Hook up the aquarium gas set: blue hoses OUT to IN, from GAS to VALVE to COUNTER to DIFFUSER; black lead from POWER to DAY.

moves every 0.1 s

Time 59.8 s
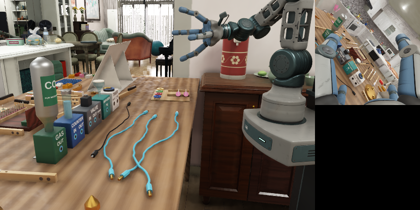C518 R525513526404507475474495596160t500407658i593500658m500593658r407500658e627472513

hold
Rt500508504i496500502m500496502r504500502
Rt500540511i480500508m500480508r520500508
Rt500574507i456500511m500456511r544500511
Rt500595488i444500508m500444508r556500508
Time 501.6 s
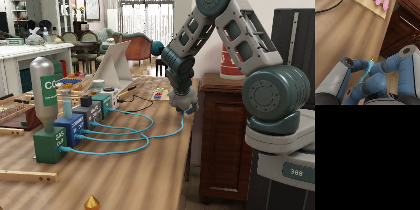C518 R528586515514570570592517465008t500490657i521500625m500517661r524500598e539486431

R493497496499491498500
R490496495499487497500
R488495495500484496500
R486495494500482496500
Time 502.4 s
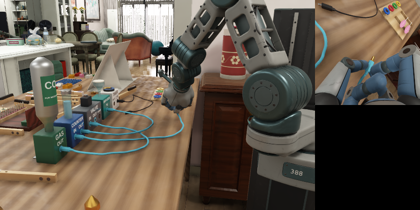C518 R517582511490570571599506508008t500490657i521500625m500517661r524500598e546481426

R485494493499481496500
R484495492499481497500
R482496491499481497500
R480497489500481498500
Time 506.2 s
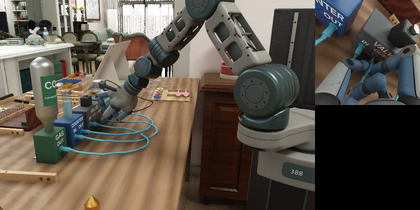C518 R454586486439576522535500594008t500490657i521500625m500518661r524500598e534488437

R500499500
R499499501
R497499501
R496499501
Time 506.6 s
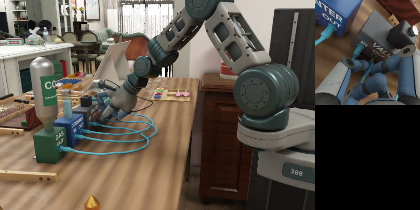C518 R453586487439576522535500594008t500490657i521500625m500518661r524500598e534488438

R495500501
R495500501
R496500501
R497499500
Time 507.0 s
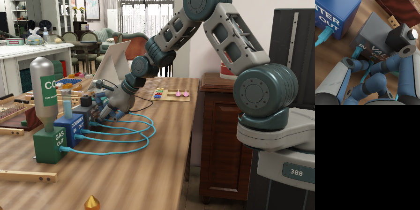C518 R451586487439576522535500594008t500490657i521500625m500518661r524500598e532489438

hold
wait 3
R498500499
R497501499
hold
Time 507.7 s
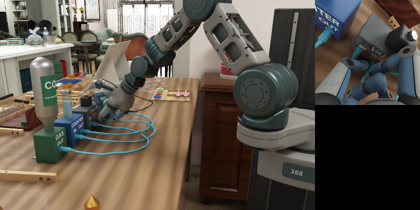C518 R451586487439576523535500594008t500491657i521500625m500518661r524500598e532489438

hold
R499500500
hold
hold
hold
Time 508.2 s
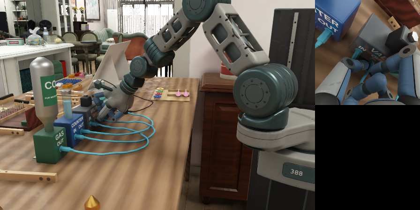C518 R450586487439576523535500594008t500491657i521500625m500518661r524500598e532489438

Rt500496500m500504500
Rt500494500m500506500
Rt500493500m500506500
Rt500498500
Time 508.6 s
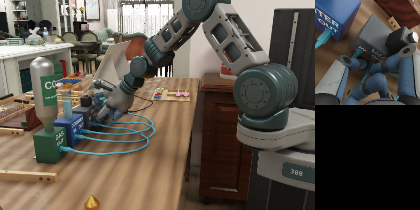C518 R450586487439576522535500594020t500485656i521500625m500524661r524500598e532489438

Rt500502500m500499500
Rt500504501m500498499
Rt500502501m500499498
Rm500501499
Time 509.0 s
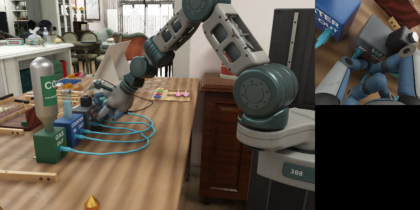C518 R450586487439576522535500594016t500488657i521500625m500523660r524500598e532489438

Rt500499500m500500498
Rm500500499
Rm500500499
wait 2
R501500500500499501500
R503500500501497502500m500501499
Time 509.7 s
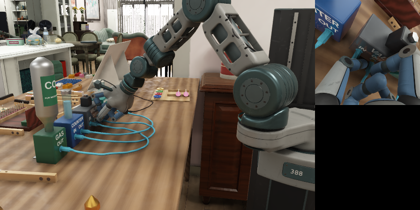C518 R450586487438576522534500594018t500487657i521500625m500523659r524500598e532489438

R506501502501494504500
R508502502502491506500
R510503504502490507500
R510503503502491506500
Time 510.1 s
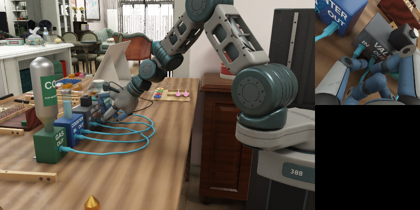C518 R453587487431570517524500597018t500487657i521500625m500524658r524500598e535490443

R507501502501494505500
R503500500500496503500
hold
hold
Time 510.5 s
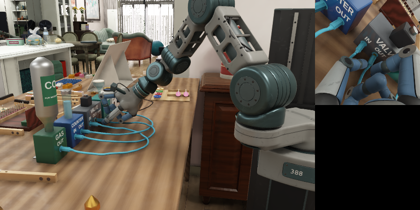C518 R455587488427567513517500598018t500487657i521500625m500524658r524500598e536491447

hold
hold
R500499500
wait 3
Rt500504500m500494501
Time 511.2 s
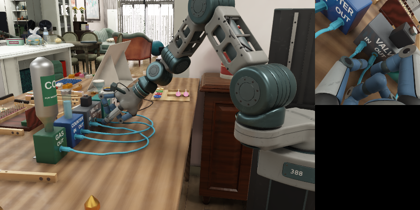C518 R455587488427567513517500598018t500487657i521500625m500524658r524500598e537491447

hold
Rm500494500
Rm500494500
Rm500494500
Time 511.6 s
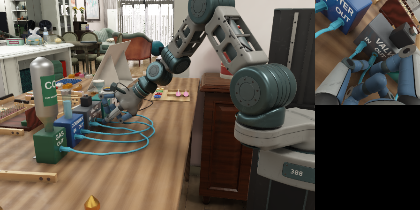C518 R455587488427567513517500598008t500490657i521500625m500517658r524500598e537491447

Rm500494500
Rm500494499
Rm500492498
Rm500491497
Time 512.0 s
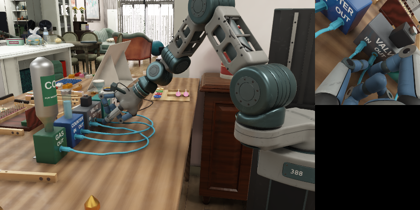C518 R455587488427567513517500598004t500489658i521500625m500513659r524500598e537491447

Rt500503499m500490496
Rt500504498m500488495
Rt500505497m500487493
Rt500507497m500488494
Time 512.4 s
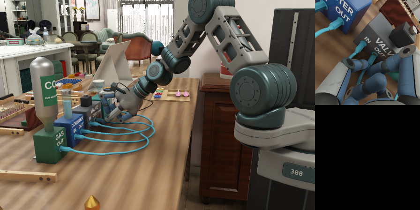C518 R455587488427567513517500598003t500489658i521500625m500511659r524500598e537491447

Rt500508496m500489494
R499500500
R497499500
R495499500
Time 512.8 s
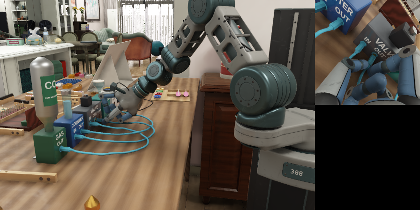C518 R455586488427567513518500598003t500489658i521500625m500511659r524500598e536491447

R493498500
R491499500
R489499500
R490500501
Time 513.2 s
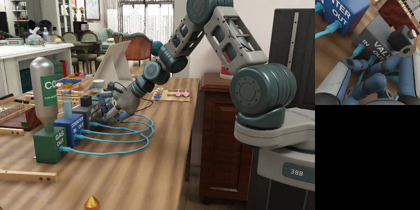C518 R453586488427568513518500598003t500489658i521500625m500511659r524500598e535491447

R490499501t500502500m500497498
Rt500503499m500496497
R491499500m500494496
R491500501t500504498m500492496
Rt500505498m500490495
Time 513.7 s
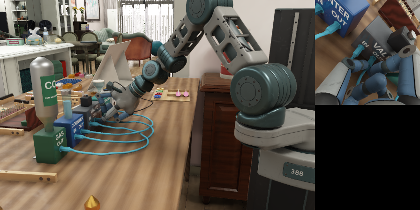C518 R452586488428568513518500598003t500490658i521500625m500512658r524500598e535491447

Rm500490496
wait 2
R493500500
R495500500
R497500500500500500500
R499500500
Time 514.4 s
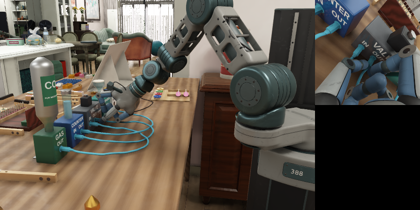C518 R452586488428568513518500598003t500490658i521500625m500512658r524500598e535491447

hold
Rt500502499m500496499
Rt500503498m500494498
Rm500492497
Rt500505497m500490495
Rt500492499m500506500
hold
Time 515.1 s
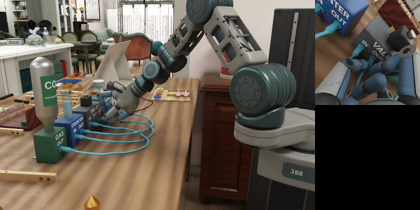C518 R452586488428568513518500598005t500487657i521500625m500512658r524500598e535491447

Rt500492498
Rt500492500m500506500
Rt500496501m500505500
Rt500500502m500502500
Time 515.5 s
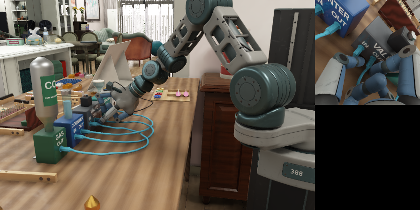C518 R452586488427568513518500598023t500477657i521500625m500519658r524500598e535491447

Rt500502501
Rt500502500m500500499
Rm500500499
hold
Rt500501500
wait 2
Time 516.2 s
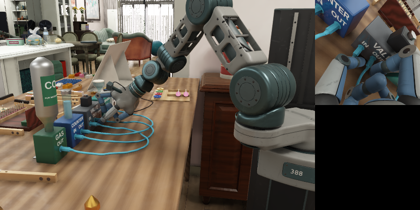C518 R452586488428568513518500598021t500480658i521500625m500520658r524500598e535491447

R501499500
R503498499
R507494499
R511490499500499500500
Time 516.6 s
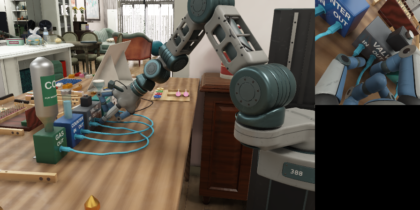C518 R454584487428568513518500598021t500480658i521500625m500520658r524500598e536490446

R518487500500497499500
R524485501500495499500
R529484502500493498500
R530485503500491498500
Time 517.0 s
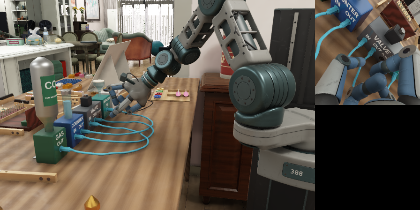C518 R464578488428569508510499600021t500480658i521500625m500520658r524500598e543486445

R526487503499492498500
R521490502499493498500
R514494502
R508497501500498499500
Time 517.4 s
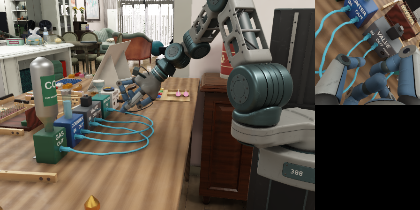C518 R472575489429571502502500600021t500480658i521500625m500520658r524500598e548483446

hold
R501500500500499500500
hold
hold
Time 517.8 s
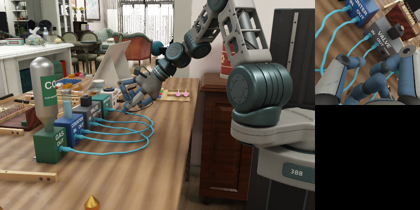C518 R473575489429571501501500600021t500480658i521500625m500520658r524500598e548483446

hold
B497500500
B488500500
B475500500
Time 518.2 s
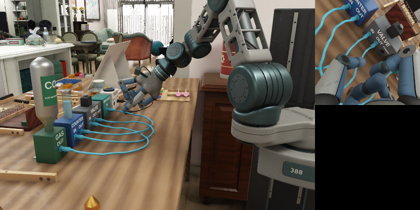C518 R474575491429571501501499600021t500480658i521500625m500520658r524500598e549483448

B463500499
B453500498
B445500498
R500499501 B440500498
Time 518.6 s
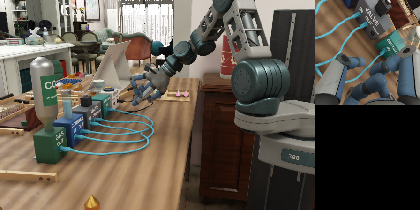C518 R482575512429571501501500600021t500480658i521500625m500520658r524500598e556483466

B437500499
B438500499
B442500499
B449500499
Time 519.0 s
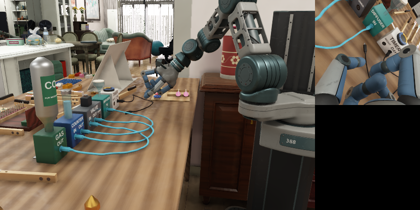C518 R491574537429571501501500600021t500480658i521500625m500520658r524500598e566483492

B458500500
B469500500
B481500500
hold
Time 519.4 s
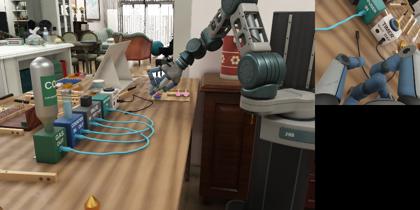C518 R496574548429571501501500600021t500480658i521500625m500520658r524500598e571483505

hold
hold
hold
hold
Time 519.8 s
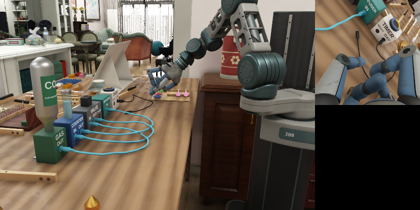C518 R496574548429571501501500600021t500480658i521500625m500520658r524500598e571483505

hold
R499500499500499500500 B500500500
R498501499500498500500
R494502497500494500500
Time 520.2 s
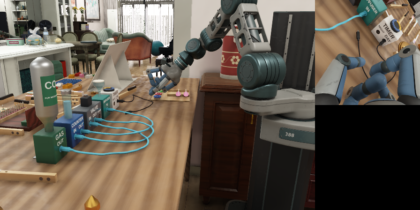C518 R495575547429571499499500600021t500480658i521500625m500520658r524500598e571483506

R491504495500491500500
R487505493500487500500
R484506492500484500500
R483507492500483500500
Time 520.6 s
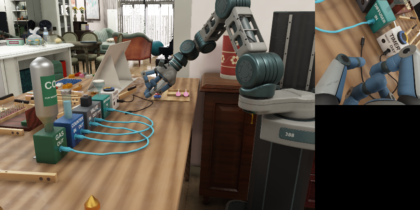C518 R489577544431571486479500598021t500480658i521500625m500520658r524500598e567487512

R482507492500482500500
R481506491500482500500
R481507491500482500500
R482507490500483500500
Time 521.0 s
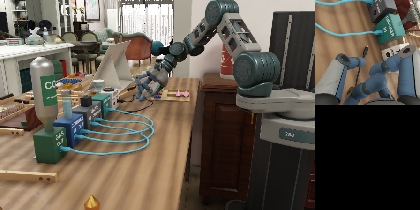C518 R481580540438571468454500589021t500480658i521500625m500520658r524500598e560493521

R483507491500483500500
R486506493500486500500
R489504495499489500500
R493502496499493500500
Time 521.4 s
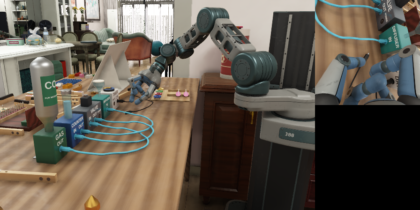C518 R476582536445572457438500579021t500480658i521500625m500520658r524500598e554500528

R496501498500496500500
hold
hold
R500500500
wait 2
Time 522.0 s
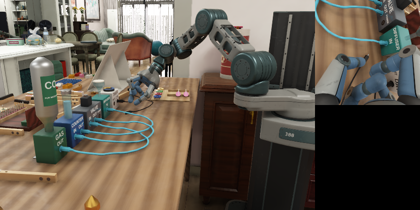C518 R475582536446572456437500577021t500480658i521500625m500520658r524500598e553501529

R499501499
R498502498
R496505496
R494508494500499501500
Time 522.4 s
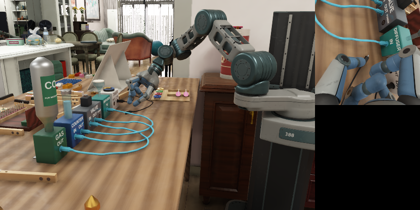C518 R474584535446571456437500577021t500480658i521500625m500520658r524500598e552501529

R493511492
R492513492
R493512493
R495511495
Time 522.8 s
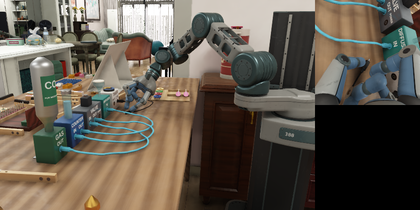C518 R471589532446571455436500577021t500480658i521500625m500520658r524500598e549504528

R498508497
R499506498
hold
R500502500
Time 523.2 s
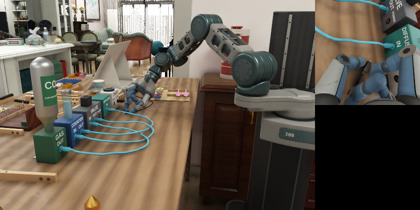C518 R471591531446571455436500577021t500480658i521500625m500520658r524500598e548506528

hold
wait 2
Rt500506500m500494500
hold
hold
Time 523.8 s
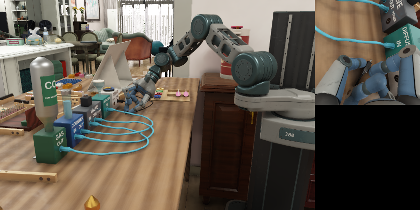C518 R471591531446571455436500577013t500484658i521500625m500516658r524500598e548506528

hold
Rm500498500
Rt500502499m500497499
hold
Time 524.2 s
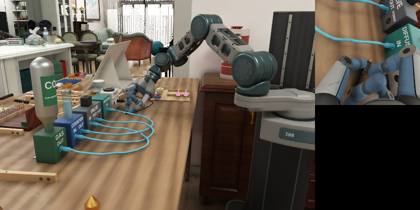C518 R471591531446571455436500577010t500486658i521500625m500514658r524500598e548506528

Rt500503498m500496499
Rm500496498
Rt500503499
hold
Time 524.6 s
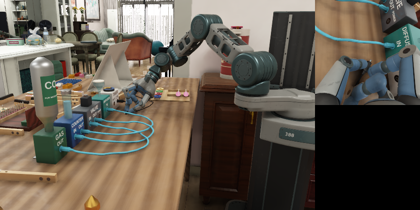C518 R471591531446571455436500577008t500487657i521500625m500514658r524500598e548506528

Rt500502500m500496497
hold
R501500500
R502500500500498500500
